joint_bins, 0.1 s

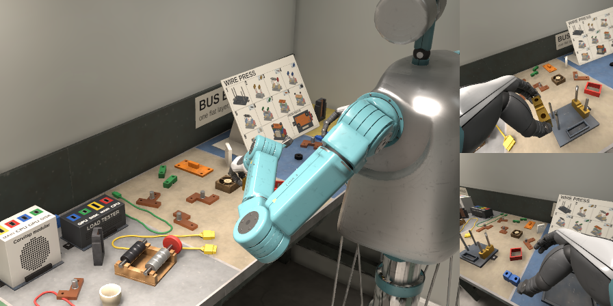R joints -21 55 11 128 68 -49 32, 362 -270 182, 0 58 -82, 100 1 0, 76, tips 15 1 124, 24 92 125, 7 93 126. L joints 26 45 -45 129 27 -67 70, 406 116 166, 1 -43 -90, -100 -1 0, 54, tips 15 -12 124, 24 -81 126, 6 -82 126. Torso joints 431. Base. Camera -477 1339 1002, 56 -70 -44, -78 -62 1

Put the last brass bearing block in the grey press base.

128 128 128 128 128 128 128 203 128 128 128 128 128 128 128 128 128 129 126 127 126 127 128 128 105 128 128 128 128 128 128 128 128 128 128 128 128 128
